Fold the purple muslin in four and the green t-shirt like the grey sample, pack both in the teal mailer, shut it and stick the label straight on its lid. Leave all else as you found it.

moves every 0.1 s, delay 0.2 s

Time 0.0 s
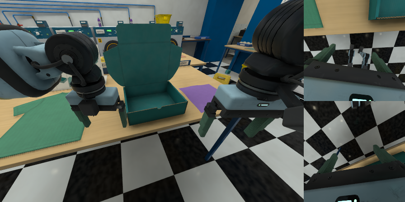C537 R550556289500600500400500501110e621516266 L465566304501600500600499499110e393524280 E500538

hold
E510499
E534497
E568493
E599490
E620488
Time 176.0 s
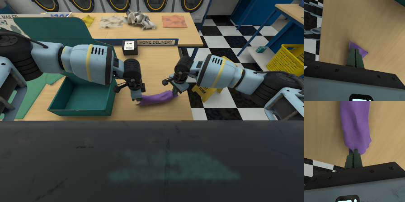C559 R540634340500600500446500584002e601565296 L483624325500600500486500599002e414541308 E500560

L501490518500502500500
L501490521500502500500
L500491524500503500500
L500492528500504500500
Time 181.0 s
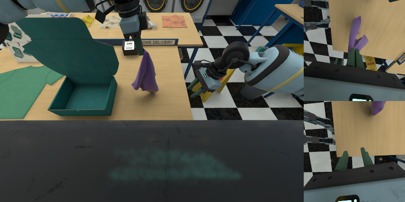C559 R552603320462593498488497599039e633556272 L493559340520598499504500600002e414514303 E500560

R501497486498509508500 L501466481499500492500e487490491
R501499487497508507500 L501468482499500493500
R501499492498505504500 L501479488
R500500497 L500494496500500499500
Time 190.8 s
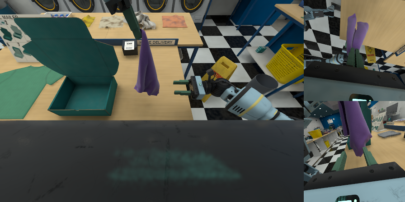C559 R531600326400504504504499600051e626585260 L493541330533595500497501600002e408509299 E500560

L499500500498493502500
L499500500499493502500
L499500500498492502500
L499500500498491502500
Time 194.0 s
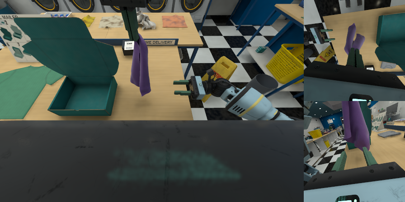C559 R531600326400504504504499600051e626585260 L489543330507600501406507534002e418496295 E500560

L499501500499481503500
L499501500499481503500
L498501500499481502500e505492496
L498500499499482502500
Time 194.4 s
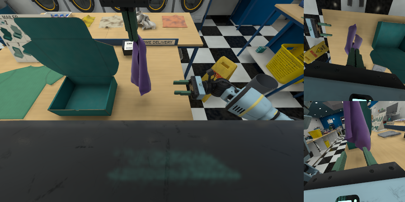C559 R531600326400504504504499600051e626585260 L489543330503600501400503509002e419493294 E500560

L499499499499482502500
L500500500499483502500
L500500500500483501500
L500500500501483500500
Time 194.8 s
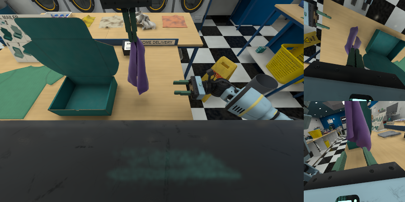C559 R531600326400504504504499600051e626586260 L488544330501600500401501485002e421491293 E500560

L499500500500484500500
L500500500500485500500
L501500500500485500500
L500500500500486500500
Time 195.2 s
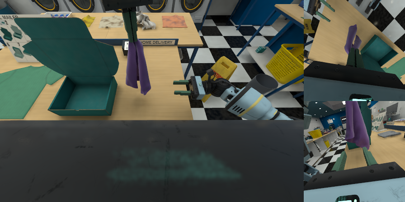C559 R531600326400504504504499600051e626586260 L488544330500600500408500461002e422490292 E500560

L500500500500486500500
L500500500500487500500
L500500500500488500500
L500500500500489500500
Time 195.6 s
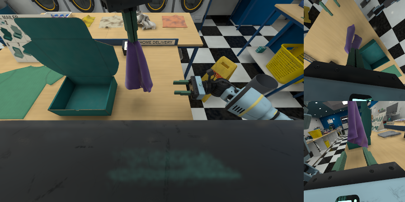C559 R531600326400504504504499600051e626586260 L488544330500600500418500442002e423488291 E500560

L500500500500489500500
L500499500500489500500e503494495
L500499500500490500500
L500500500500491500500
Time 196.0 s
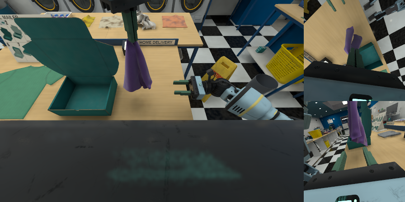C559 R531600326400504504504499600051e626586260 L488544330500600500429500429002e423487290 E500560

L500500500501492500500
L500500500500492500500
L500500500500492500500
L500500500500493500500
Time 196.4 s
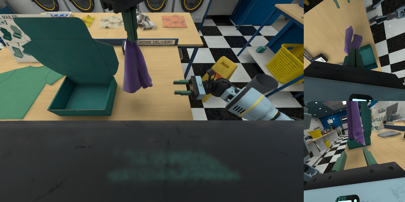C559 R531599326400504504504499600051e626585260 L488543330500600500439500420002e424485288 E500560

L500500500500493500500
L500500500500493500500
L500500500500494500500
L500500500500494500500
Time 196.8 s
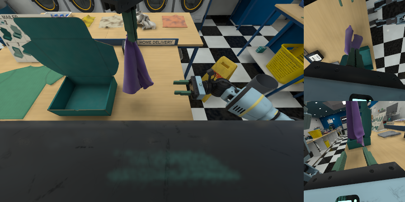C559 R531599326400504504504499600051e626585260 L488543330500600500449500414002e424484288 E500560

hold
hold
hold
hold
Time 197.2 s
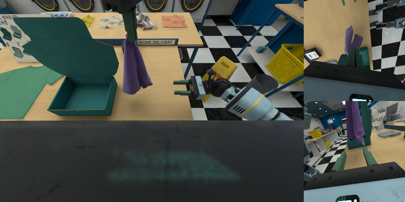C559 R531599326400504504504499600051e626585260 L488543330500600500454500411002e425484287 E500560

hold
hold
hold
hold
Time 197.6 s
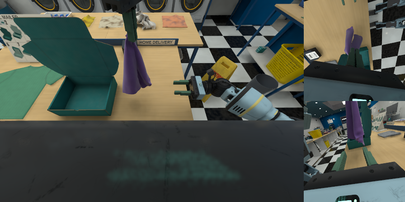C559 R531599326400504504504499600051e626585260 L488543330500600500454500411002e425484287 E500560

hold
hold
hold
hold
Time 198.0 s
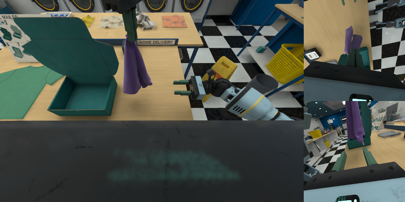C559 R531599326400504504504499600051e626585260 L488543330500600500454500411002e425484287 E500560

hold
hold
hold
hold
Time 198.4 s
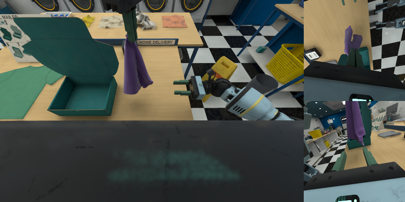C559 R531599326400504504504499600051e626585260 L488543330500600500454500411002e425484287 E500560

hold
hold
hold
hold
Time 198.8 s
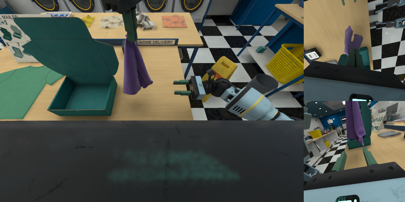C559 R531599326400504504504499600051e626585260 L488543330500600500454500411002e425484287 E500560

hold
hold
hold
hold
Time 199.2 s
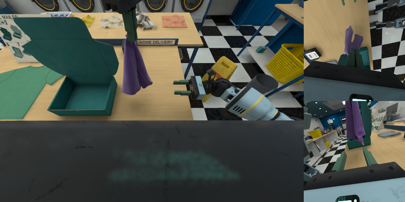C559 R531599326400504504504499600051e626585260 L488543330500600500454500411002e425484287 E500560

hold
hold
hold
hold
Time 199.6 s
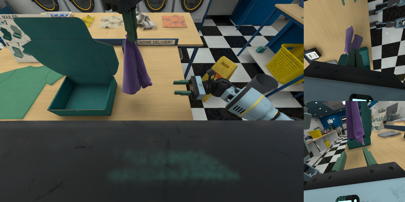C559 R531599326400504504504499600051e626585260 L488543330500600500454500411002e425484287 E500560

hold
hold
hold
hold
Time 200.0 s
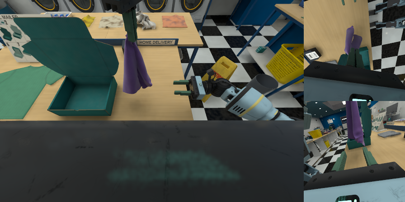C559 R531599326400504504504499600051e626585260 L488543330500600500454500411002e425484287 E500560

L500500500500502500500
L500500500500505500500
L500500500500507500500
L500500500500507500500
L500500500500508500500
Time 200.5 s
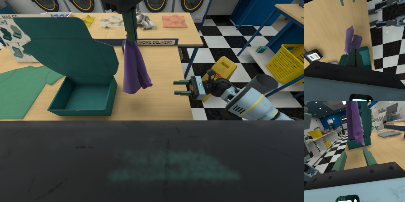C559 R531599326400504504504499600051e626585260 L488543330500600500450500413002e425484288 E500560

L500500500500509500500
L500500500500510500500
L500500500500511500500
L500500500500512500500
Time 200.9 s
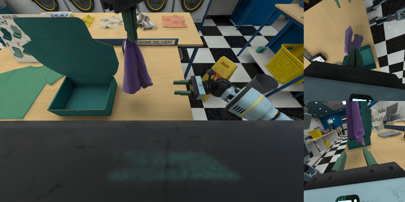C559 R531599326400504504504499600051e626585260 L488543330500600500439500421002e424485288 E500560

L500500500500513500500
L500500500500514500500
L500500500500515500500
L500500500500517500500
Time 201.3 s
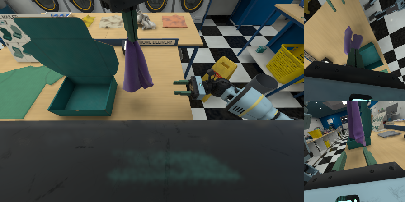C559 R531599326400504504504499600051e626585260 L488543330500600500424500435002e423487290 E500560

L500500500500518500500
L500500500500518500500
L500500500500518500500
L500500500500519500500
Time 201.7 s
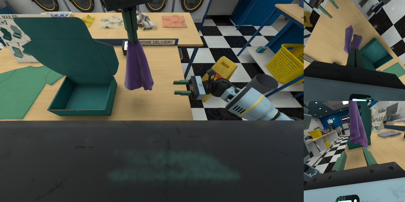C559 R531599326400504504504499600051e626585260 L488543330500600500409501457002e422489291 E500560

L500500500500520500500
L500500500500519501500e501502502
L500500500500518500500
L500500500500518500500
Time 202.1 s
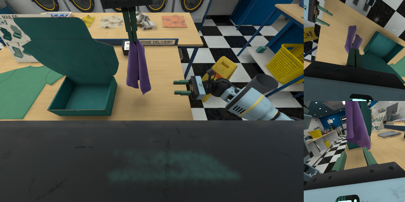C559 R531599326400504504504499600051e626585260 L488543330500600500402500482002e421491293 E500560

L500501500500518500500
L500500500500517500500
L500500500500516500500
L500500499500514500500
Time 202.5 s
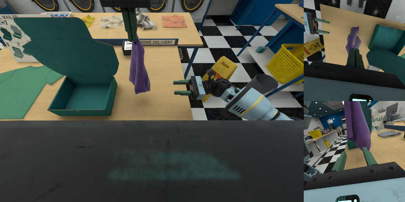C559 R531600326400504504504499600051e626585260 L488543330500600501401500512002e421493294 E500560

L500500499500514500500
L500500500500513500500
L500500500499511500500
L500500500499510500500
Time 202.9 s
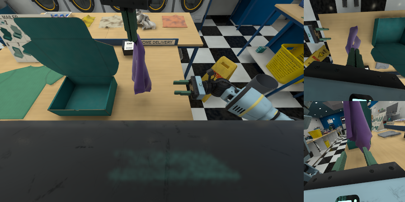C559 R531599326400504504504499600051e626585260 L488543330500600501405500530002e420494295 E500560

L500500500500509500500
L500500500500508500500
L500500500500508500500
L500500500500507500500
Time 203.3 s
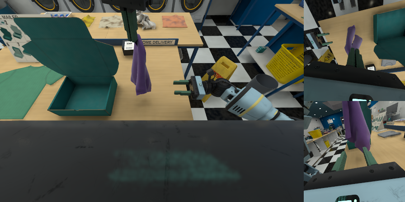C559 R531599326400504504504499600051e626585260 L488543330500600500411500545002e420496296 E500560

L500500500500506500500
L500500500500504500500
hold
hold
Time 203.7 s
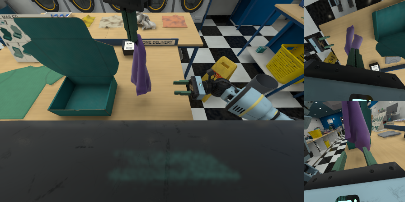C559 R531599326400504504504499600051e626585260 L488543330500600500415500552002e420496296 E500560

hold
hold
hold
hold
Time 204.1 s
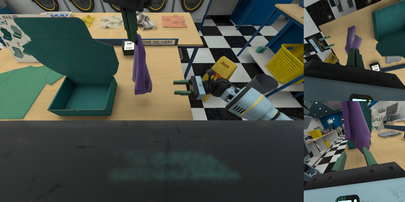C559 R531599326400504504504499600051e626585260 L488543330500600500415500553002e420496296 E500560

hold
hold
hold
hold
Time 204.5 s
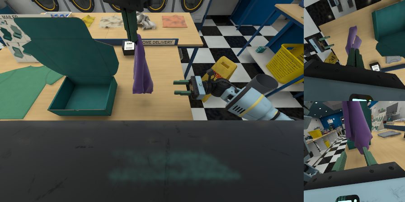C559 R531600326400504504504499600051e626585260 L488543330500600500415500553002e420496296 E500560

hold
R496499499
R491498497499500500497
R485497495
R482497495
R478496494
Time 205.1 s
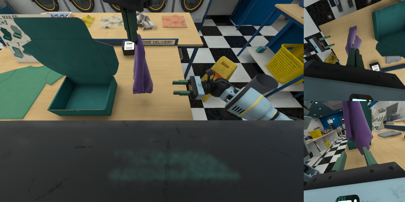C559 R529599326400504504504500600050e625586260 L488543330500600500415500553002e420496296 E500560

R476495492e495501507
R475495492e494501508
R475495492e493502508
R477496493500500501497e492503507
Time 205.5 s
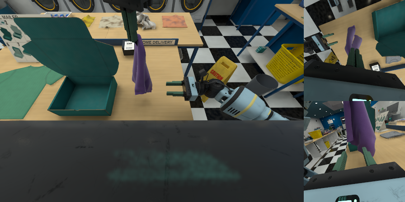C559 R520597323400504504504500600048e623587263 L488543330500600500415500553002e420496296 E500560

R481497494e493502506
R485496495e495501506
R490498497e497501504
R494499498e498501502
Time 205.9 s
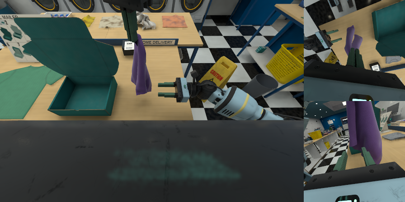C559 R510596320400503504504500600045e620588266 L488543330500600500415500553002e420496296 E500560

Re499500501
hold
hold
hold
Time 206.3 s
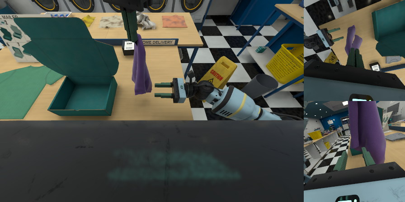C559 R507595319400503504504500600045e619588267 L488543330500600500415500553002e420496296 E500560

hold
hold
hold
hold
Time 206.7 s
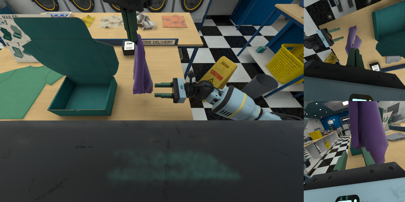C559 R507595319400503504504500600045e619588267 L488543330500600500415500553002e420496296 E500560

hold
hold
hold
hold
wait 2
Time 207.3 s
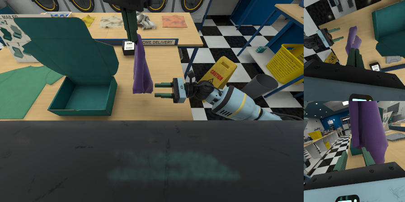C559 R507595319400503504504500600045e619588267 L488543330500600500415500553002e420496296 E500560

hold
hold
hold
hold
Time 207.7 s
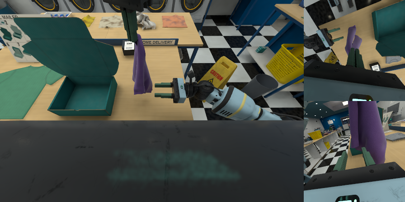C559 R507595319400503504504500600045e619588267 L488543330500600500415500553002e420496296 E500560

hold
hold
hold
hold
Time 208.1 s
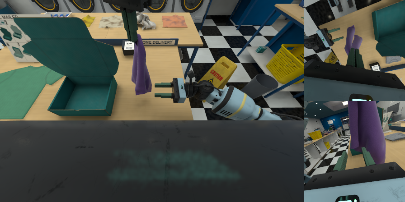C559 R507595319400503504504500600045e619588267 L488543330500600500415500553002e420496296 E500560

hold
hold
hold
hold
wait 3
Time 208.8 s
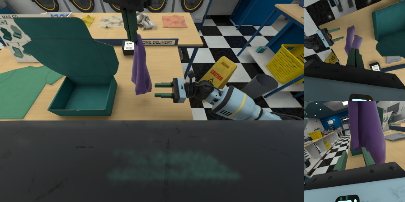C559 R507595319400503504504500600045e619588267 L488543330500600500415500553002e420496296 E500560

hold
hold
hold
hold
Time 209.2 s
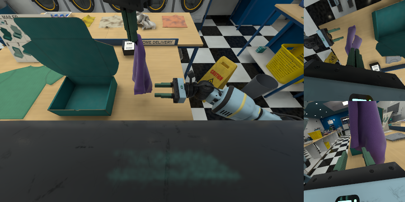C559 R507595319400503504504500600045e619588267 L488543330500600500415500553002e420496296 E500560

hold
hold
hold
hold
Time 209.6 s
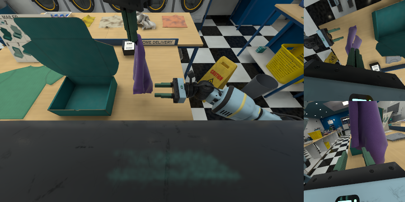C559 R507595319400503504504500600045e619588267 L488543330500600500415500553002e420496296 E500560

hold
hold
hold
hold
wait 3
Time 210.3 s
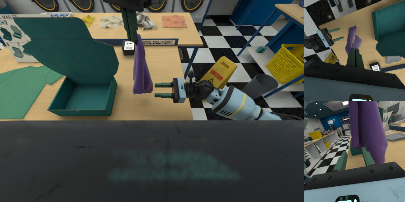C559 R507595319400503504504500600045e619588267 L488543330500600500415500553002e420496296 E500560

hold
hold
hold
hold
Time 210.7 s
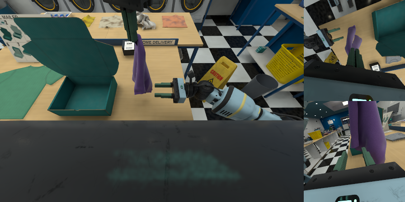C559 R507595319400503504504500600045e619588267 L488543330500600500415500553002e420496296 E500560

hold
hold
hold
hold
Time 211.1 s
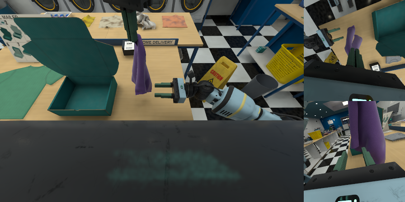C559 R507595319400503504504500600045e619588267 L488543330500600500415500553002e420496296 E500560

hold
hold
hold
hold
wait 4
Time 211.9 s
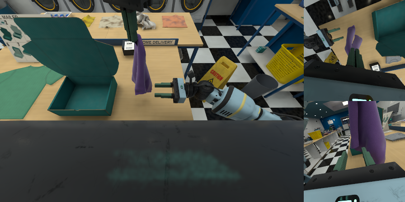C559 R507595319400503504504500600045e619588267 L488543330500600500415500553002e420496296 E500560

hold
hold
hold
hold
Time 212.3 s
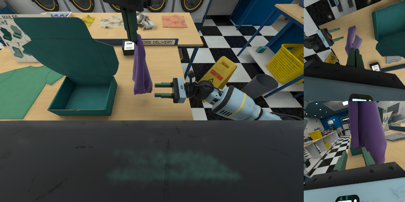C559 R507595319400503504504500600045e619588267 L488543330500600500415500553002e420496296 E500560

hold
hold
hold
hold
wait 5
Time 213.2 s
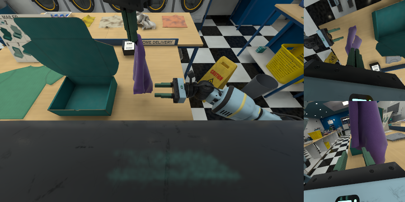C559 R507595319400503504504500600045e619588267 L488543330500600500415500553002e420496296 E500560

hold
hold
hold
hold
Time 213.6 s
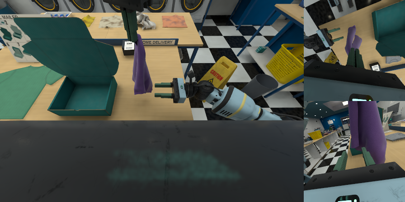C559 R507595319400503504504500600045e619588267 L488543330500600500415500553002e420496296 E500560

hold
hold
hold
hold
